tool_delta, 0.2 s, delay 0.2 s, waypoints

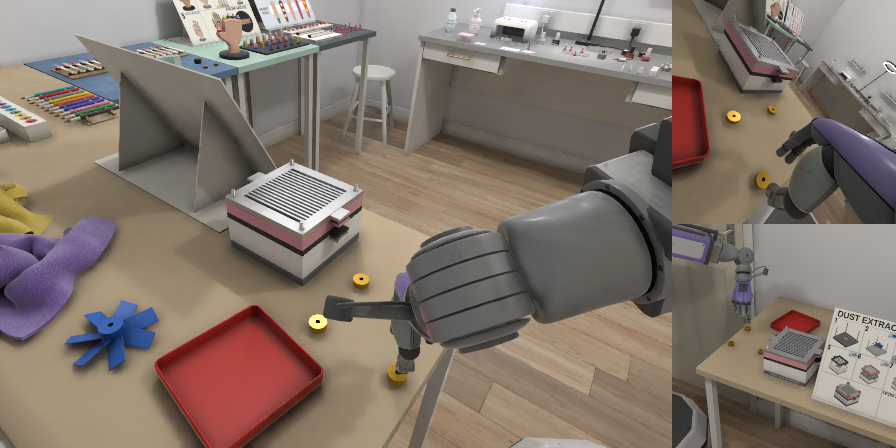R 97 391 311, 0 100 0, 14 0 99, 37, tips 15 21 121, 24 73 123, 6 73 123, -9 32 78, -18 32 71. Base. Camera 1216, 3 58 81, 100 -5 0

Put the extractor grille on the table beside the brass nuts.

R500501500500499500557t500449490i498553480m499548489r495559537l491536531
